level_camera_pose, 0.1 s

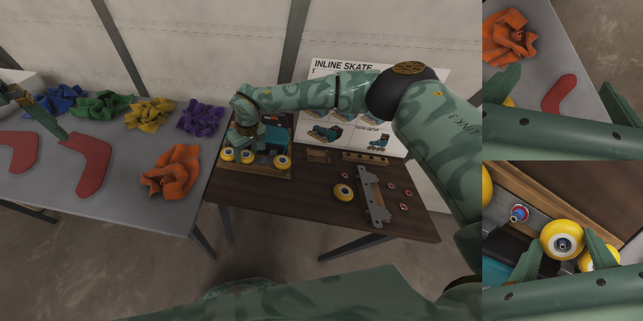R 17 461 376, 1 100 1, -81 1 -58, 58. L -366 208 183, 0 100 0, -81 0 -59, 110. Base. Camera 1316, 0 80 61, 100 0 0
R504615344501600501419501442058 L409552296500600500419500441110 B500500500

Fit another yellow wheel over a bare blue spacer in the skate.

R505616344501600501419501442073
